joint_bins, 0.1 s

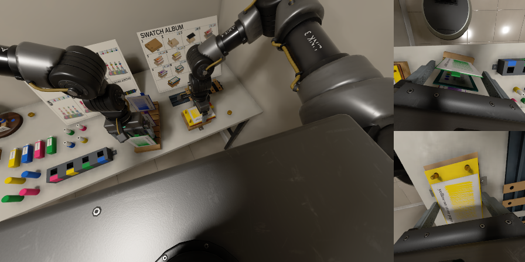R joints 98 15 -126 107 -56 -2 -97, 467 -148 852, 0 -1 -100, 99 11 0, 99. L joints 105 19 -113 128 -66 7 8, 373 146 944, -12 2 -99, 15 99 0, 109. Torso joints 754. Base. Head -18 65. Camera 109 -18 1427, 41 -13 -90, -30 -95 0

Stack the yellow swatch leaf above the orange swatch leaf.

129 128 128 129 128 129 129 217 129 128 128 128 128 129 128 241 126 128 128 128 128 128
